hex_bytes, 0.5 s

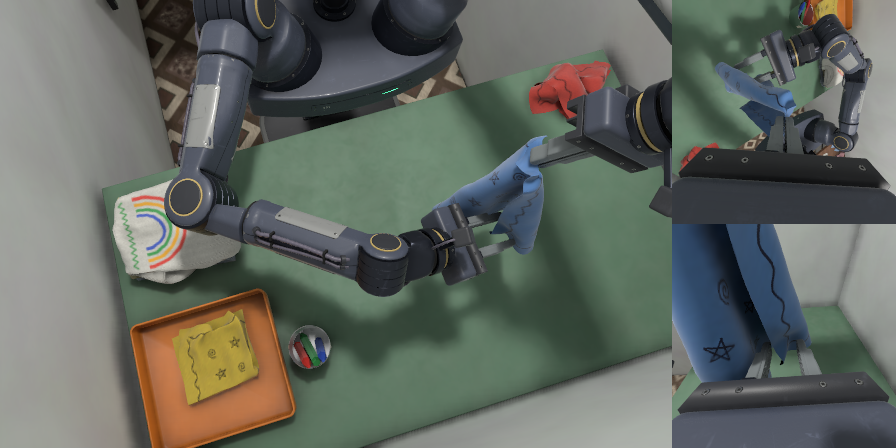R 257 762 186, 87 38 30, 33 0 -94, 35. L 252 563 232, -47 88 8, -87 -47 15, 2. Base. Camera 984, 0 97 25, 100 0 0

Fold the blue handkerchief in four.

8058027FF800800800DC4800800800800800800F8A800800800
